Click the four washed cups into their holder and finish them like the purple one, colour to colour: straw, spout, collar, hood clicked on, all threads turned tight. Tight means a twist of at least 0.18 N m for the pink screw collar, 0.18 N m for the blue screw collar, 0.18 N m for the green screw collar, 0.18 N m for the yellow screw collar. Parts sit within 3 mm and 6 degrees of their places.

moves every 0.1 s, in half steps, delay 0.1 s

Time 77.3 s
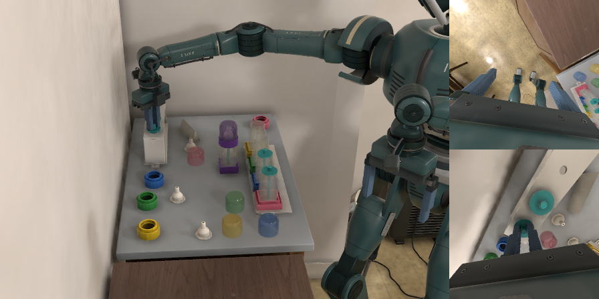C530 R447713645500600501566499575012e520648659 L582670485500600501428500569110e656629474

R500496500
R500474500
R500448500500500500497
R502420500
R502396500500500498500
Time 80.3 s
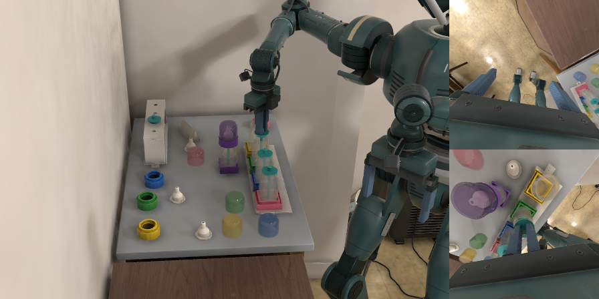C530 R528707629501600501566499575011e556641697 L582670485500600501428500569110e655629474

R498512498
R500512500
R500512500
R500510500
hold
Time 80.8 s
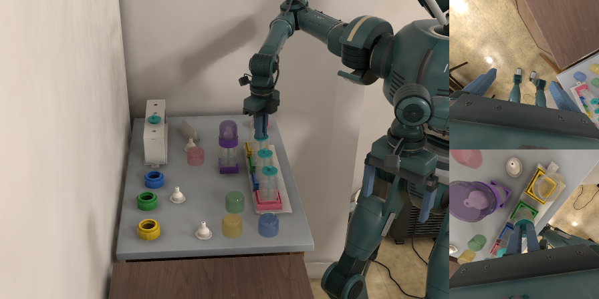C530 R528711628501600500566499575011e555641696 L582670485500600501428500569110e655629474

R500502500
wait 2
R500500500500500500517
hold
R500498500
R500494500
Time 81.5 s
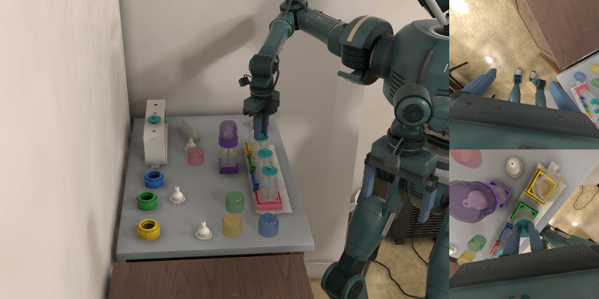C530 R528711628501600500566499575024e555641696 L582670485500600501428500569110e655629474

R500476500
R496456502
R476444509500502500500
R451444520500504500500e500508500
R421462531500506500500e490510494
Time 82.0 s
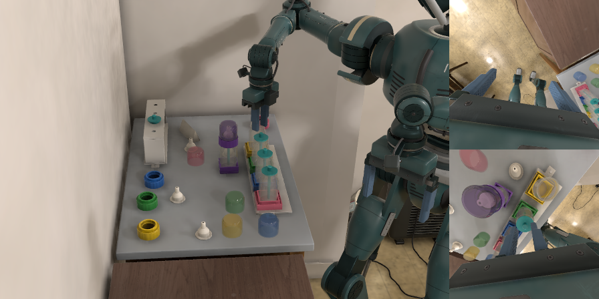C530 R526702629501600500566499575028e556641697 L582670485500600501428500569110e655629474

R399484540500506500500e477502487
R388496546502506500500e467502483
R388502546502506500500
R388506546500506500500
R386506546500506502500
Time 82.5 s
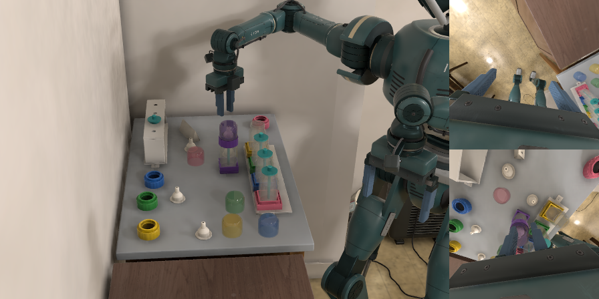C530 R499697640501600500570499571028e550642694 L582670485500600500428500569110e655629474

R388504544500506502500
R388504544502506502500
R386506546502508502500
R390506544502508502500
R401512540502506502500
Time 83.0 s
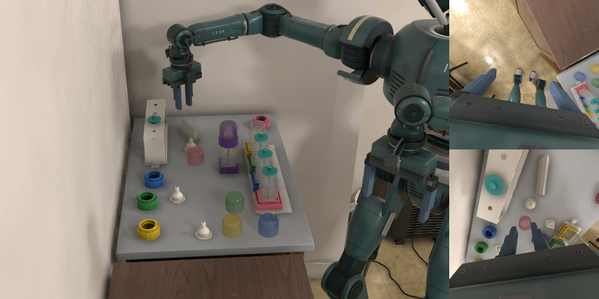C530 R468698652502600500575499566028e536643682 L582670485500600500428500569110e655629474

R417520533502504502500
R437528524
R463538515502502502500
R482534509
R492518504
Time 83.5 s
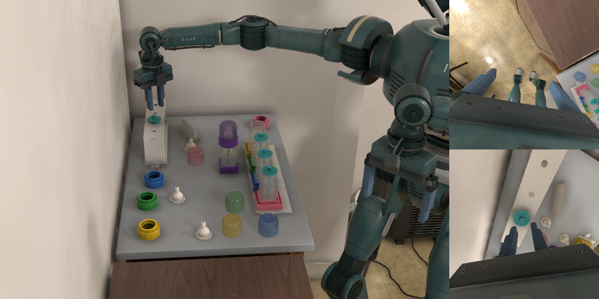C530 R447705660501600500578499563028e521646662 L582670485500600500428500569110e655629474

hold
hold
hold
hold
R498516500
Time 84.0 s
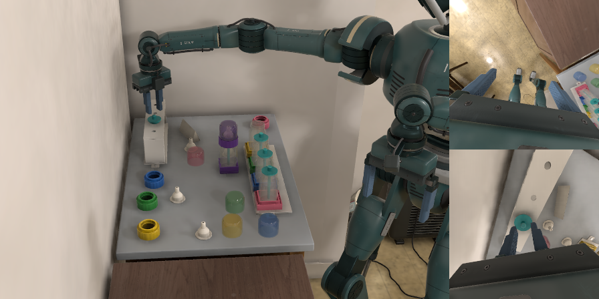C530 R447707660501600501578499563028e521646662 L582670485500600501428500569110e655629474

R496530500
R496528498
R498520500
R500510500
hold
